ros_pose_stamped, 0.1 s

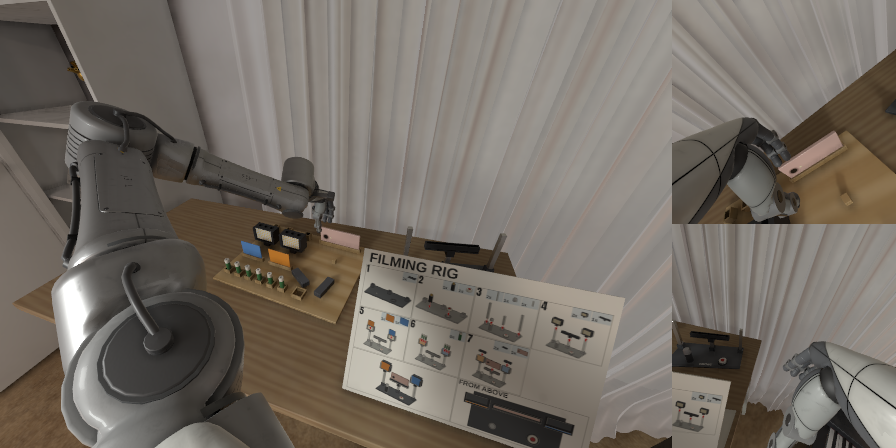R 649 -146 320, -10 28 -95, 98 21 -4, 104, tips 9 -10 133, 25 112 135, 7 113 135, -11 113 131. L 567 597 137, 1 0 -100, -90 -44 -1, 45, tips 14 -20 134, 26 -81 135, 7 -81 135, -11 -43 71. Base. Head 46 33. Camera 122 71 586, 58 61 -55, 72 -69 0
right_pose: {position: {x: 0.6486, y: -0.1464, z: 0.3204}, orientation: {x: -0.622, y: -0.769, z: -0.079, w: 0.128}}
right_gripper: {position: 0.1037}
right_thumb: {thumb_x: 0.0088, thumb_y: -0.0100, thumb_z: 0.1331}
right_index: {index_x: 0.0249, index_y: 0.1123, index_z: 0.1349}
right_middle: {middle_x: 0.0065, middle_y: 0.1127, middle_z: 0.1353}
right_ring: {ring_x: -0.0114, ring_y: 0.1131, ring_z: 0.1313}
left_pose: {position: {x: 0.5673, y: 0.5966, z: 0.1369}, orientation: {x: -0.848, y: 0.530, z: -0.003, w: 0.003}}
left_gripper: {position: 0.0447}
left_thumb: {thumb_x: 0.0136, thumb_y: -0.0203, thumb_z: 0.1340}
left_index: {index_x: 0.0257, index_y: -0.0809, index_z: 0.1351}
left_middle: {middle_x: 0.0067, middle_y: -0.0814, middle_z: 0.1352}
left_ring: {ring_x: -0.0105, ring_y: -0.0434, ring_z: 0.0711}
base: {forward: 0.0000, left: 0.0000, turn_left: 0.000}
head: {pan: 0.809, tilt: 0.572}

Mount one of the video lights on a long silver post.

right_pose: {position: {x: 0.6483, y: -0.1463, z: 0.3205}, orientation: {x: -0.622, y: -0.769, z: -0.079, w: 0.128}}
left_pose: {position: {x: 0.5363, y: 0.6413, z: 0.1266}, orientation: {x: -0.842, y: 0.539, z: -0.003, w: 0.002}}
left_gripper: {position: 0.0443}
left_thumb: {thumb_x: 0.0133, thumb_y: -0.0204, thumb_z: 0.1339}
left_index: {index_x: 0.0256, index_y: -0.0810, index_z: 0.1351}
left_middle: {middle_x: 0.0067, middle_y: -0.0815, middle_z: 0.1351}
left_ring: {ring_x: -0.0106, ring_y: -0.0436, ring_z: 0.0709}
